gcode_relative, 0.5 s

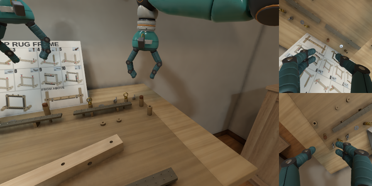R 643 -133 148, 9 4 -100, 36 93 7, 52, tips 0 -35 145, 12 34 147, -12 34 147. L 655 225 221, 10 -2 -100, -61 79 -7, 51, tips 0 35 145, 12 -34 147, -12 -34 147. Base. Head -13 22. Camera 198 -20 258, 90 -20 -38, -22 -98 0

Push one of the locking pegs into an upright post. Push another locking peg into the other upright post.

T1 G91 G1 X0.8 Y3.3 Z-57.9 A0.0 B0.0 C0.0 S27.6
T1 M100 (thumb) 0.0 17.7 -3.9
T1 M100 (index) 0.0 -14.8 -3.0
T1 M100 (middle) 0.0 -15.1 -2.8
T2 G91 G1 X-1.1 Y3.0 Z-98.4 A0.1 B0.2 C0.5 S16.4
T2 M100 (thumb) 0.0 -16.8 -3.0
T2 M100 (index) 0.0 14.5 -2.1
T2 M100 (middle) 0.0 14.5 -2.1
